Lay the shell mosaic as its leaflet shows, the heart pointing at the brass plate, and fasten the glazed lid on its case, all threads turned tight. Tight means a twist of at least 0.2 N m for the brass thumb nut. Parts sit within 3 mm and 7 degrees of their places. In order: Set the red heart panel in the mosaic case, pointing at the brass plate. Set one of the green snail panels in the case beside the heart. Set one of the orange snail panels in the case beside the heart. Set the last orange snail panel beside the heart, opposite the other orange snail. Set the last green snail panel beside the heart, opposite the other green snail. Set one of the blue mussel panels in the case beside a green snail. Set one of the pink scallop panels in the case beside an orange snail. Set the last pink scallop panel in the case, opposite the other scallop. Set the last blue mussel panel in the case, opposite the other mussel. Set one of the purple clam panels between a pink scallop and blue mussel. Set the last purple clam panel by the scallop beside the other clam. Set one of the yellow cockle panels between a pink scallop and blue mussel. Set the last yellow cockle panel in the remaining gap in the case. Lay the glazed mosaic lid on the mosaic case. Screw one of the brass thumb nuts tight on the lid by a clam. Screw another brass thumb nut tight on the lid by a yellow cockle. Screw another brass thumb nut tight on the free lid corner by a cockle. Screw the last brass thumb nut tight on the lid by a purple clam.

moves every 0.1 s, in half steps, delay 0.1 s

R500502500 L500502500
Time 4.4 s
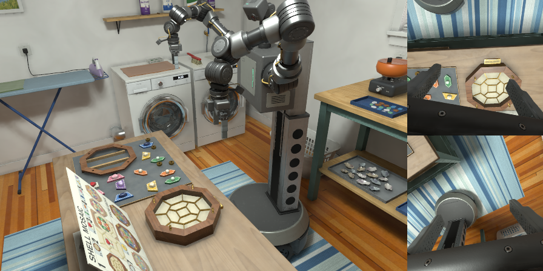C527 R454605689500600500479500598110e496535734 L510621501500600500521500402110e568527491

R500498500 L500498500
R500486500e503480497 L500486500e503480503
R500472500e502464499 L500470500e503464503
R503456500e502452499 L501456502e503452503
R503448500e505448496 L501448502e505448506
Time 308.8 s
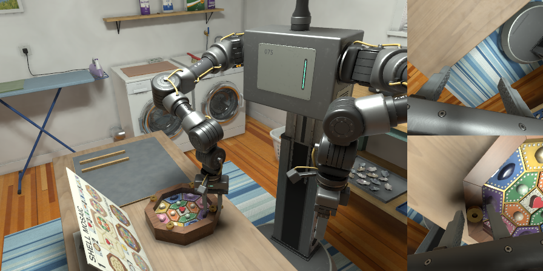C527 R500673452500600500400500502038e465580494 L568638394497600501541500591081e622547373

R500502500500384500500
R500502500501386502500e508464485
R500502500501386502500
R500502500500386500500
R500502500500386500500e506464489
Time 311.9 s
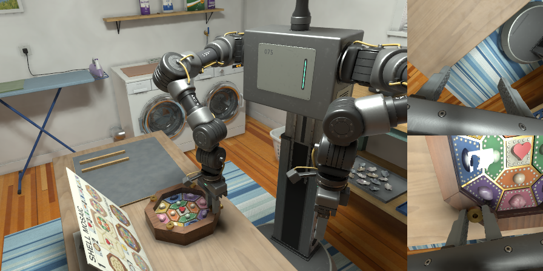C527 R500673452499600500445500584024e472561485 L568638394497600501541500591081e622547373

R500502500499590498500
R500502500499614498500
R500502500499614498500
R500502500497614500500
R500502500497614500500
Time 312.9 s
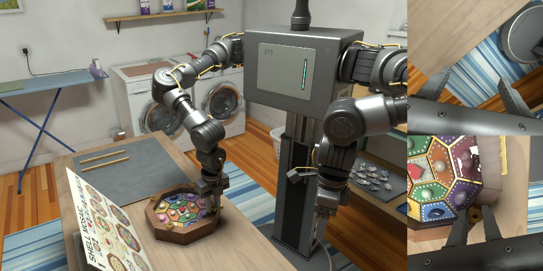C527 R500673452499600500586501551023e466575492 L568638393497600501541500591081e623547373

R499502498497614500500
R499502498498614501500e497510505
R499502498498614501500e497498503
R499502498498614501500
R499502498498614501500e499490498
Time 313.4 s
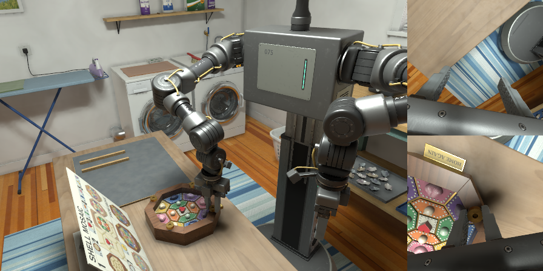C527 R501673452500600500584501445023e466580494 L568638394497600501541500591081e623547373

R497502500498612501500
R497502500498614501500e497488500
R497502500500614500500e499492498
R498502501500614500500e499490498
R498502501498614501500e497498503
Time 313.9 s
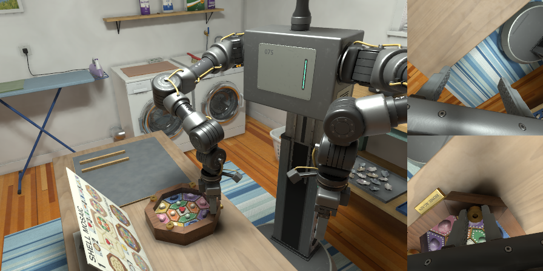C527 R501673452500600500497500400023e466580494 L569638393497600501541500591081e623547373

R498502501498614501500e499490498
R498502501498612501500e497490500
R498502501498614501500
R498502501498614501500e495498504
R498502501497614500500e496492501
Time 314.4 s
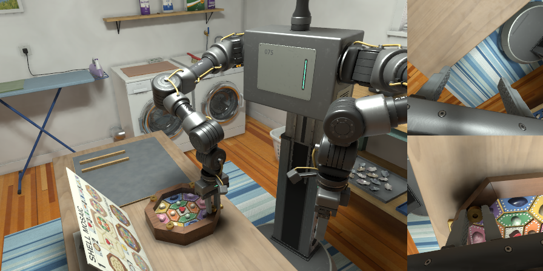C527 R501673452500600500419500441023e466580494 L569638393497600501541500591081e623547373

R498502501497614500500e496488501
R498502501500608500515
R498502501500572500500
R500502503500524500500
R500502503500462500500e499478493
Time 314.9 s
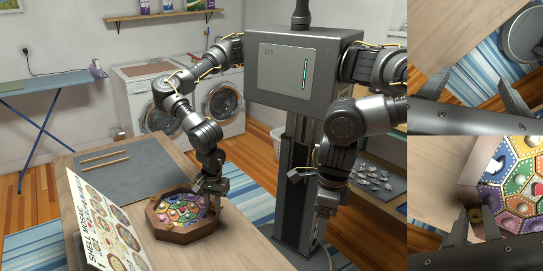C527 R500673452500600500407500537024e465581495 L568638393497600501541500591081e622547373

R501502502500414500500
R502502499500390500500
R502502499500384500500
R502502499500386500500e505466488
R501502502500386500500
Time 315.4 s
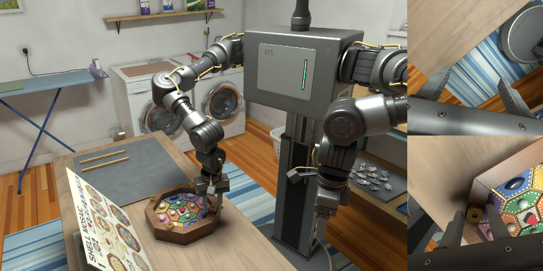C527 R500673452500600500404500470038e466577493 L568638393497600501541500591081e623547373

R498500501501386502500
R500502500501386502500e509462486
R499502498500386500500
R500502500502386499500
R498502501501386502500
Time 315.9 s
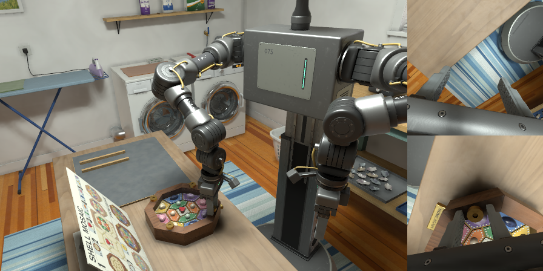C527 R500673452499600500466500406038e468569489 L568638393497600501541500591081e622546373

R500502500501384502500e508482491
R500502500500386500500e495492504
R501502502502386499500
R498500501500386500500e497492503
R500502500500384500500e497496503
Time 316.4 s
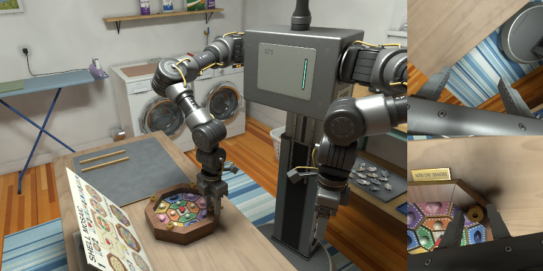C527 R500673452499600500570501428038e470565487 L568638393497600501541500591081e622546373

R500502500500384500500e494498505
R500502500500386500500e502492496
R500504500500386500500e500494497
R500502500500384500500e495494504
R500500500500386500500e495496504
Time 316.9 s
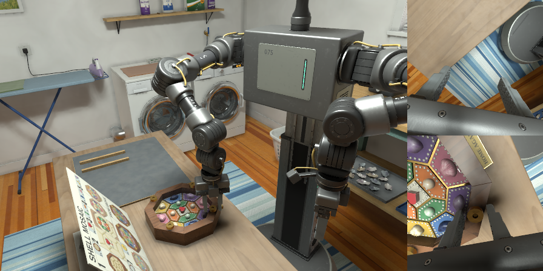C527 R500673452499600500597501522038e470565487 L568638394497600501541500591081e623547373

R500500500501386502500e498496501
R500504500501386502500
R500502500500386500500e497492503
R500502500500386500500
R500502500502386499462
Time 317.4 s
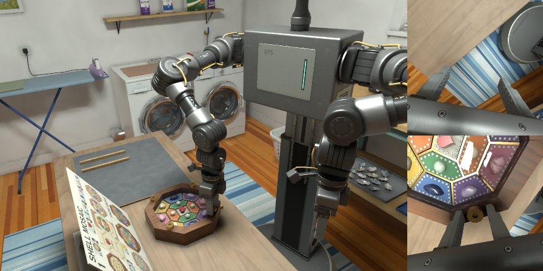C527 R500673452499600499532501595038e470565487 L568638393497600501541500591081e622547373

R498502501503386500500
R499500498501392502500
R500502500500432500500
R500502500500472500500
hold
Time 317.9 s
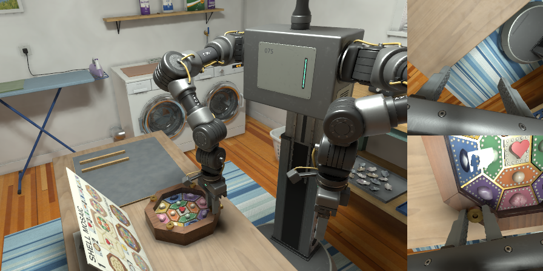C527 R500673452499600499446500584024e473560485 L569638393497600501541500591081e622546373

hold
hold
hold
R500502500500544500500
R500502500500586500500
R500502500500608500500
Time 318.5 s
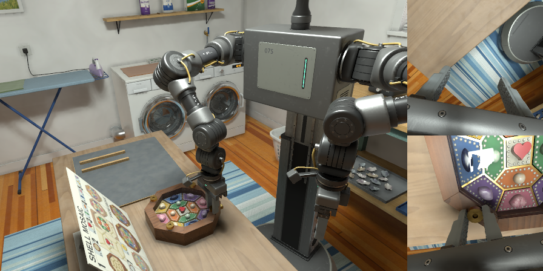C527 R500673452500600500445500584024e472561485 L568638394497600501541500591081e622546373

R500502500499610498500
R500502500497610500500
R500502500498608501500
R500502500498608501500
R500502500497608500500
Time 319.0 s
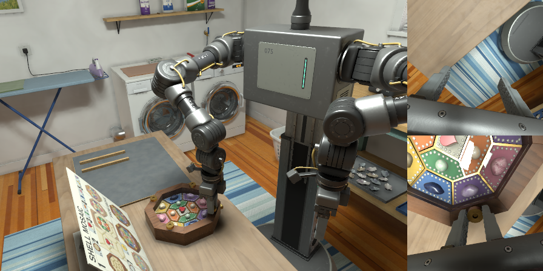C527 R500673452499600500537500593024e468568489 L568638393497600501541500591081e622546373

R500502500497610500500
R500502500498610501500
R500502500498608501500
R499502498498608501500
R499502498498608501500
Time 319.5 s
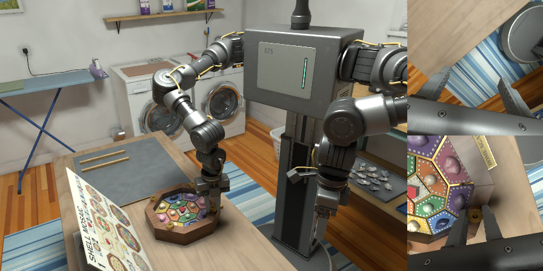C527 R500673452499600500599501512024e466576493 L568638394497600501541500591081e622546373

R499502498500608500500e495516507
R500502500500610500500e497498500
R498502501498606501500
R498502501498594501500e497488500
R498502501498584501500e497488500
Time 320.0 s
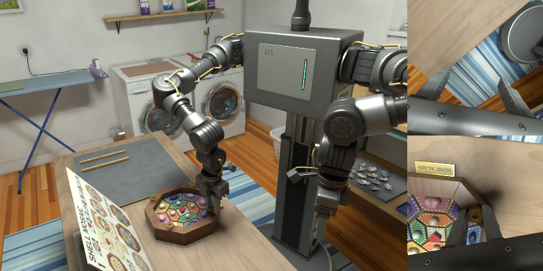C527 R501673452499600500566501425024e466580494 L568638394497600501541500591081e623547373

R498502501500578500500
R498502501500576500500e497498503
R498502501499574498500e496490501
R498502501500576500500
R498502501498576501500e495498504
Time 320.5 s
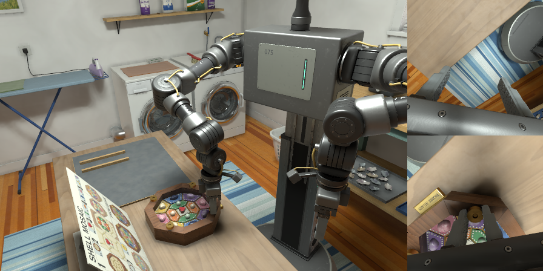C527 R501673452500600500502500400024e466580494 L568638393497600501541500591081e623547373

R498502501498574501500e499484496
R500502500500494500500e498498501
Re498506504
hold
hold
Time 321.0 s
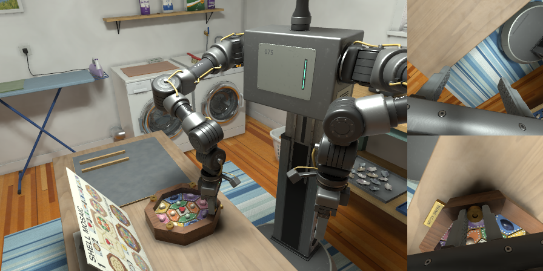C527 R500673452500600500475500403025e466581494 L568638394497600501541500591081e622547373

hold
R501502502500522500500e499490498
R501502502500540500500e500482494
R500502500500536500500
hold
